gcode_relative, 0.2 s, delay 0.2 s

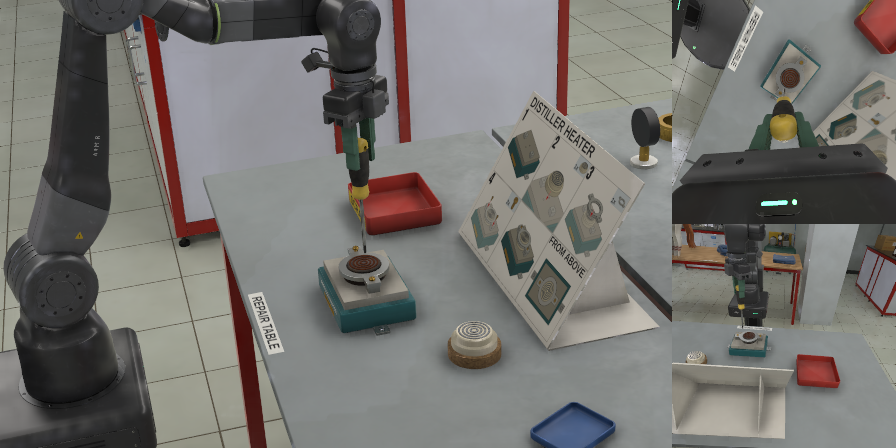R 562 44 288, 1 -1 -100, 78 63 0, 31. Base. Camera 162 -1527 1007, 19 87 -46, 96 -25 -7

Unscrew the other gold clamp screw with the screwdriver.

G91 G1 X-1.4 Y-7.9 Z-0.7 A0.2 B0.1 C-25.2 S0.0
